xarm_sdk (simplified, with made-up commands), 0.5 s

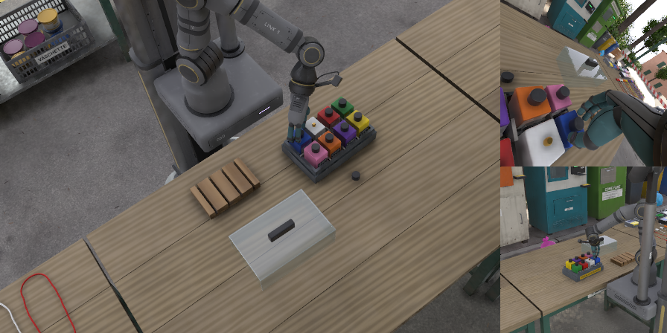R 368 99 102, 0 0 -100, 50 -87 0, 31, tips 13 18 104, 21 62 105, 5 62 105. Base. Camera 1025 -375 1285, -47 23 -85, 57 81 -10
arm.set_servo_cartesian([368.3, 98.6, 102.3, -180.0, 0.1, 29.9])
arm.set_gripper_position(331)
arm.move_thumb(12.8, 17.6, 104.3)
arm.move_index(20.6, 61.7, 105.1)
arm.move_middle(5.1, 61.5, 105.3)
base.move(0.0, 0.0, 0.0)

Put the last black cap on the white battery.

arm.set_servo_cartesian([435.8, 128.6, 137.7, -180.1, 0.0, 38.4])
arm.set_gripper_position(333)
arm.move_thumb(13.0, 17.4, 104.4)
arm.move_index(20.5, 61.8, 105.0)
arm.move_middle(5.0, 61.7, 105.3)
base.move(0.0, 0.1, 0.0)
